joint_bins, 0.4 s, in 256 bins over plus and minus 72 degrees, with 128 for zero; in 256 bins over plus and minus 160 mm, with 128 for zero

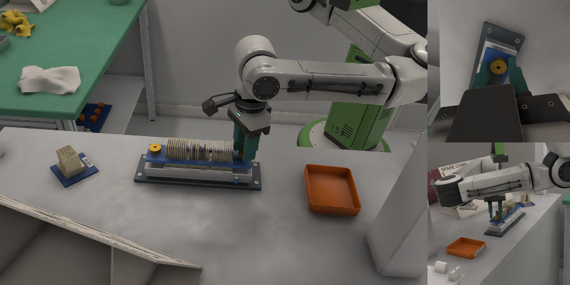R joints -89 82 91 116 -82 -93 158, 653 197 88, 0 0 -100, 8 100 0, 32. Torso joints 378. Base. Camera 1037 653 608, -42 -64 -65, -85 52 4

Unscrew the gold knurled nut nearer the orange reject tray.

128 127 129 128 129 128 128 0 128 128 128 128
